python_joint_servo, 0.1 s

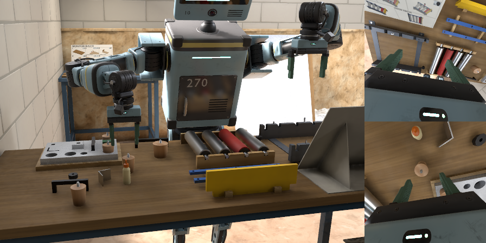R joints 90 67 -72 105 83 -93 36, 455 -392 962, -1 0 -100, 0 -100 0, 70. L joints 131 42 -90 90 107 -105 50, 500 244 1185, 0 1 -100, 0 -100 -1, 110. Torso joints 465. Base. Camera 1656 -442 1363, -94 20 -27, 20 98 1
right.servo_j([1.570, 1.176, -1.255, 1.827, 1.454, -1.620, 0.626])
right.gripper.move(0.070)
left.servo_j([2.291, 0.727, -1.565, 1.570, 1.864, -1.840, 0.880])
left.gripper.move(0.110)
torso.move(0.465)
base.move(0.000, 0.000, 0.000)

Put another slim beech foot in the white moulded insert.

right.servo_j([1.577, 1.149, -1.288, 1.797, 1.438, -1.591, 0.625])
